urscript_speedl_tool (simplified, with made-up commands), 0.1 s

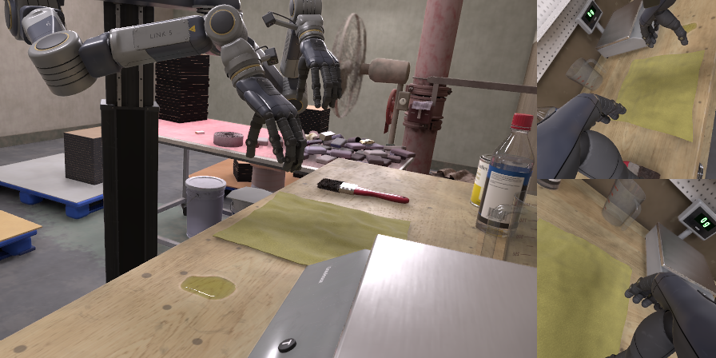R 22 181 739, -1 100 0, 80 1 -61, 84, tips 15 -2 124, 21 96 126, 4 96 125, -12 97 122, -27 95 107. L 104 103 1007, 0 100 0, -33 0 94, 96, tips 15 12 123, 21 -106 124, 4 -106 125, -13 -107 122, -28 -104 102. Camera 1226, 2 29 96, 100 -8 0

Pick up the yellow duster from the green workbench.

right: speedl(in_tool([0.159, 0.073, 0.144, -0.03, 0.02, -0.36]), a=5)
right: rq_move(32)
right: set_thumb([0.000, 0.000, 0.000])
right: set_index([0.000, 0.000, 0.000])
right: set_middle([0.000, 0.000, 0.000])
right: set_ring([0.000, 0.000, 0.000])
right: set_little([0.000, 0.000, 0.000])
left: speedl(in_tool([0.000, 0.000, 0.000, 0.00, 0.00, 0.00]), a=5)
left: rq_move(0)
left: set_thumb([0.000, 0.000, 0.000])
left: set_index([0.000, 0.000, 0.000])
left: set_middle([0.000, 0.000, 0.000])
left: set_ring([0.000, 0.000, 0.000])
left: set_little([0.000, 0.000, 0.000])
